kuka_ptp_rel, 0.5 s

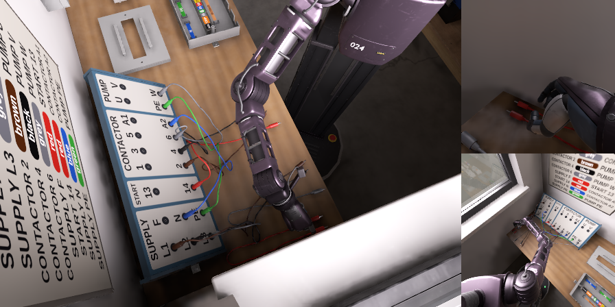R joints 44 23 -47 73 80 -55 -12, 548 4 72, -22 43 -88, 75 65 13, 10, tips 15 23 90, 14 56 92, 5 36 62, -8 34 56, -18 32 50. Torso joints 745. Base. Camera 750 -201 958, -33 -7 -94, -32 95 4

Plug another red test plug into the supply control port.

PTP_REL {A1 -0.91, A2 -0.67, A3 -0.19, A4 -0.56, A5 -0.28, A6 1.10, A7 0.29}
GRIP(10.3)
